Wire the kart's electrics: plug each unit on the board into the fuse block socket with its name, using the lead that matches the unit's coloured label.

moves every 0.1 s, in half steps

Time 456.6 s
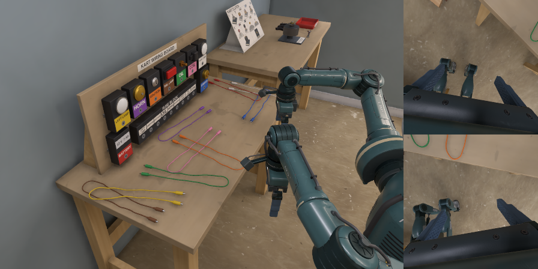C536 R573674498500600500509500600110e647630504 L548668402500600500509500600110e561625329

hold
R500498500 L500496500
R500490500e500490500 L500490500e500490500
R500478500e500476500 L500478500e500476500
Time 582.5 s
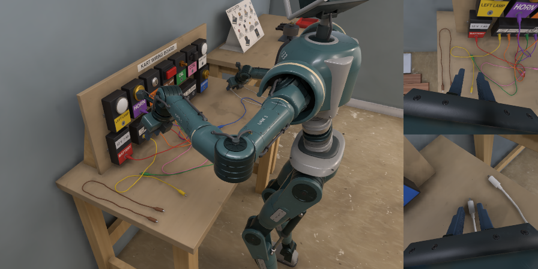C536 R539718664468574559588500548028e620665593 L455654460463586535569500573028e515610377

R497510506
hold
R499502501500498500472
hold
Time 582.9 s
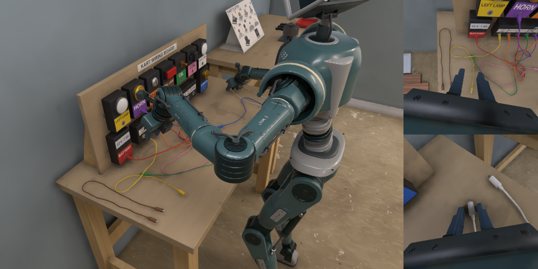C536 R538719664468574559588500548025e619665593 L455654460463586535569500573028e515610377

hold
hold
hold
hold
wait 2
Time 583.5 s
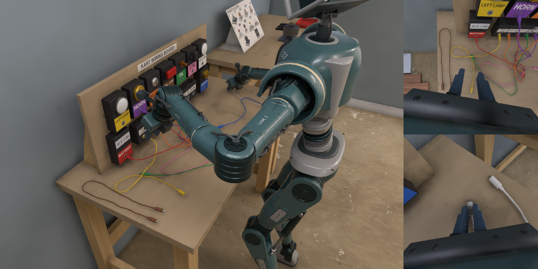C536 R538719664468574558587500549011e619665593 L455654460463586535569500573028e515610377

R500494500
R500484500
R497470497
R493460490500498500500
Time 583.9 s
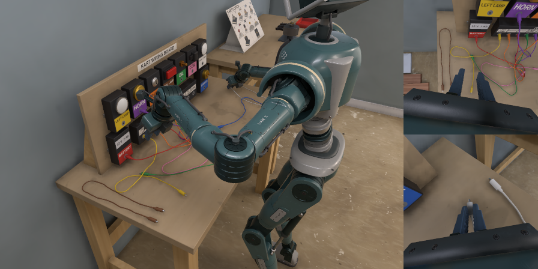C536 R538715664467574558587500549011e620665594 L455654460463586535569500573028e515610377

R481456471500494500500
R470458451500488500500
R457470428500484500500
R445478412500480500500
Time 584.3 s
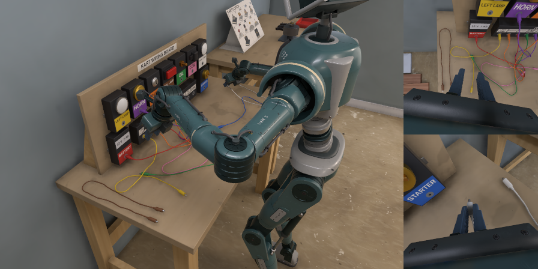C536 R530707652462575555582500557011e621665594 L455654460463586535569500573028e515610377

R438484402500478500500
R436484400501478501500
R438486402501478501500
R438488399500478500500e469512485
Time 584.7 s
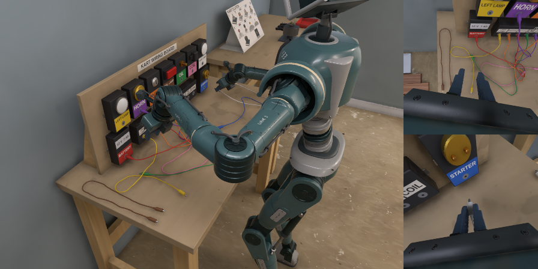C536 R517705632454574549572500569011e616668590 L455654460463586535569500573028e515610377

R437492398500478500500
R437496398499478501500
R438496399499476501500
R438498399500476500500
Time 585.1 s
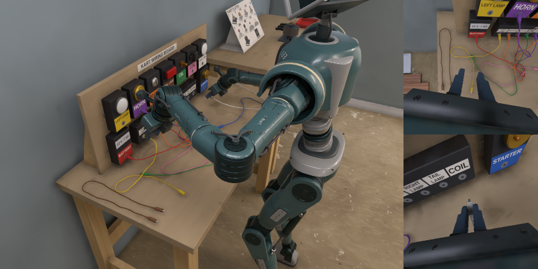C536 R503704611446574540560500580011e608671586 L455654460463586535569500573028e515610377

R439500406500478500500
R439502415500480500500
R438506440500484500500
R440510466499490501500
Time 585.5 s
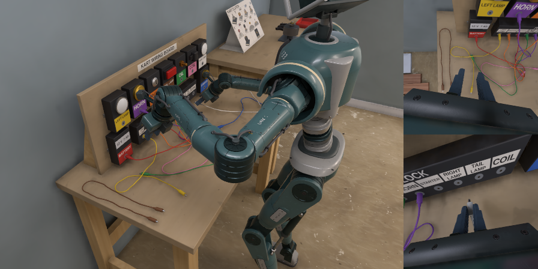C536 R490705596442574533549500587011e598673580 L455654460463586535569500573028e515610377

R448512491499494501500
R457510507
R470506512
R483502508
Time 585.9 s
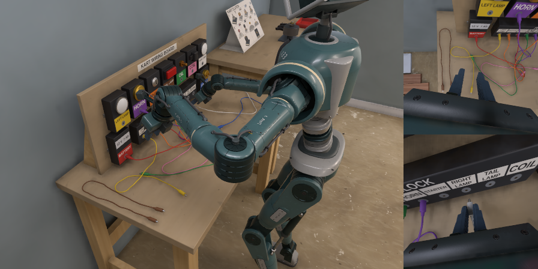C536 R482706597441574532548501588011e590672579 L455654460463586535569500573028e515610377

R493502504
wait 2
R500498500
hold
R496498501501500499500
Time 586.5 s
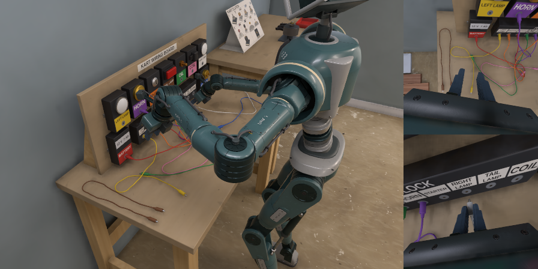C536 R482707597441574532548501588011e589671579 L455654460463586535569500573028e515610377

R490496504500498497500
R484496504
R481498507
R480498508
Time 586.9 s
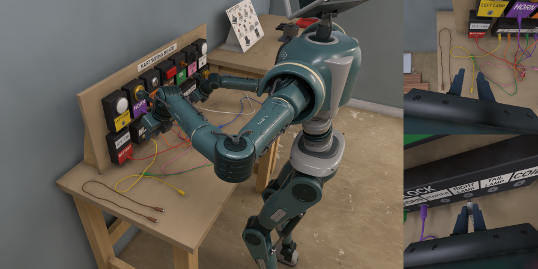C536 R479706598441575531547500588011e586670579 L455654460463586535569500573028e515610377

R479498509
R480500508
R479500509
R477500511501498501500
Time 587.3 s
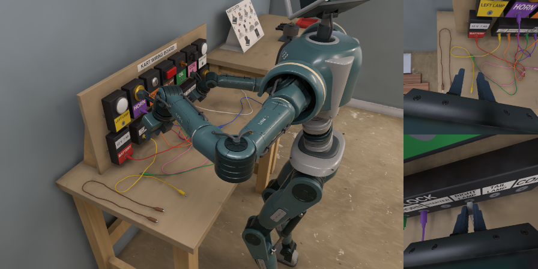C536 R476706600442576531547500588011e582668578 L456654460463586535569500573028e515610377

R477500511
R480500508
hold
hold
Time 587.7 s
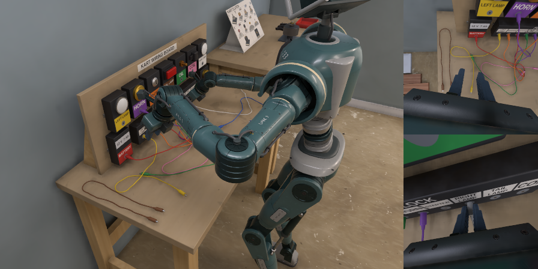C536 R475706600443576531547499588011e581668579 L456654460463586535569500573028e515610377

R493500501
R501498499
R503498497
hold
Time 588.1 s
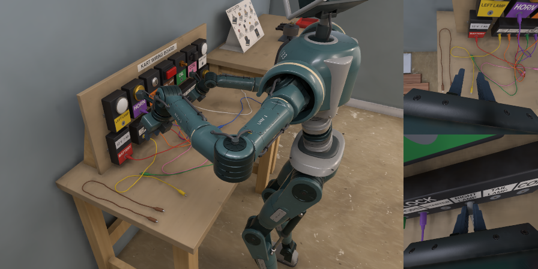C536 R475706600442575531547499588011e582668579 L455654460463586535569500573028e515610377

hold
hold
R502498496500500500517
hold
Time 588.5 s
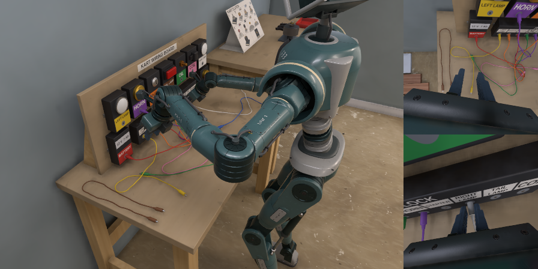C536 R475706600442575531547499588021e582668578 L455654460463586535569500573028e515610377

hold
R501502501
R501500501e504498507
R506494497e507498510
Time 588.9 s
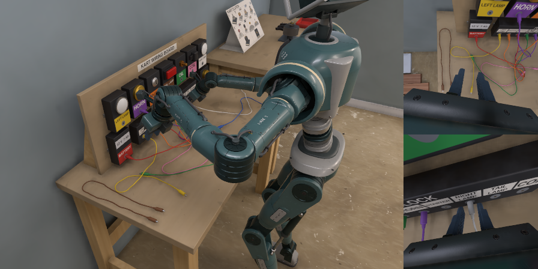C536 R476706600442575531547499588028e582668579 L455654460463586535569500573028e515610377

R511486495
R527480488500492500500
R543474479500482500500
R566476468501466501500
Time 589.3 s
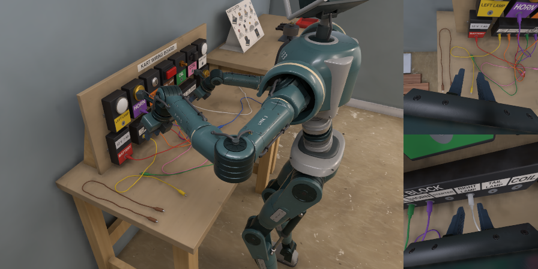C536 R482701596439575526539499592028e588669582 L455654460463586535569500573028e515610377

R582480456501450501500
R599492445500434500500
R609502438500422500500
R615512436500416500500
